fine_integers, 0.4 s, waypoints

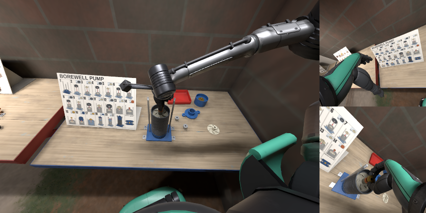R 429 -157 972, -2 -9 -100, 92 -40 2, 17, tips 16 30 124, 24 63 125, 6 62 125, -10 40 61, -21 40 55. L 425 247 1210, 0 0 -100, -100 0 0, 96, tips 15 12 123, 21 -106 124, 4 -106 125, -13 -107 122, -28 -104 102. Base. Head -20 40. Camera 129 -29 1307, 64 -26 -72, -34 -94 4
42939,-15749,97165,25713,16909,-933,1702,1576,3035,12397,2366,6271,12514,640,6203,12483,-980,3984,6084,-2085,3971,5513,42534,24679,121023,-22198,22180,-24,9600,1506,1202,12308,2108,-10567,12423,399,-10621,12530,-1252,-10690,12154,-2812,-10439,10221,0,0,0,-3494,6992

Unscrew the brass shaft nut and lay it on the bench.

42853,-15498,97255,16147,26130,-200,228,1770,5693,11399,2157,4959,12091,590,4968,11958,-980,4084,5784,-2120,4059,5178,42562,24693,121012,-22196,22174,-12,9600,1506,1202,12308,2108,-10567,12423,399,-10621,12530,-1252,-10690,12154,-2812,-10439,10221,6,5,4,-3492,6991
